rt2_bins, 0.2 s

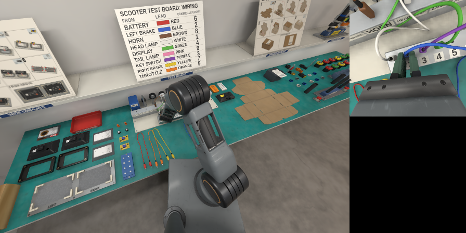R 506 236 861, 57 13 -81, 22 -98 1, 12. Base. Head 0 55. Camera 12 167 1559, 57 0 -82, 0 -100 0

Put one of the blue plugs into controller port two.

0 128 128 128 128 129 128 182 128 128 128 128 128
